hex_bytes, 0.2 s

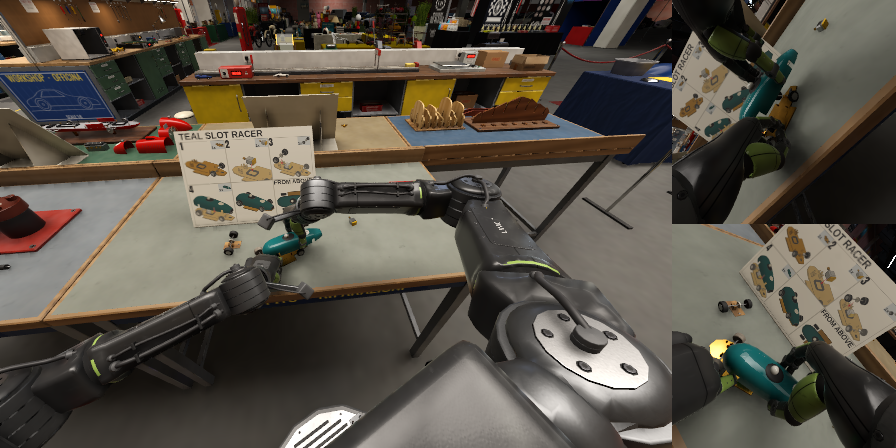R -107 456 428, -1 100 0, -53 -1 85, 45, tips 16 18 124, 23 78 125, 7 77 125, -10 42 56, -22 42 51. L -173 523 321, -18 98 10, 0 10 -100, 0, tips 33 -79 94, 29 -111 121, 6 -41 64, -10 -38 58, -22 -38 54. Base. Head -30 43. Camera 529, 0 69 73, 100 0 0

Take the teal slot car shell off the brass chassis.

6346C97F07F78007E5AEE8008008008008008008008008008008008008008008007F77DF7AA8398057F0FFF8008008007FF810802800800800800800800800800800800800800800800
